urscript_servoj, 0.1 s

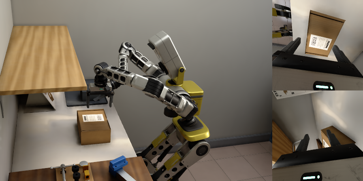R joints 130 45 -126 133 29 -58 13, 500 -120 944, 90 21 -37, -36 -9 -93, 60. L joints 128 15 -114 68 127 -92 -46, 503 86 986, 4 -1 -100, 100 -2 4, 110. Torso joints 238. Base. Camera 784 1537 1779, -28 -86 -43, -96 28 7
servoj([2.2650, 0.7841, -2.2044, 2.3232, 0.5109, -1.0069, 0.2268]) # right
rq_move(116) # right
servoj([2.2317, 0.2642, -1.9897, 1.1828, 2.2133, -1.6042, -0.7947]) # left
rq_move(0) # left
set_torso([0.238])
set_base([0.000, 0.000, 0.0000])

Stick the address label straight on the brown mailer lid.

servoj([2.2413, 0.2726, -1.9872, 1.1637, 2.2121, -1.6295, -0.8146]) # left
set_base([0.000, 0.000, -0.0002])
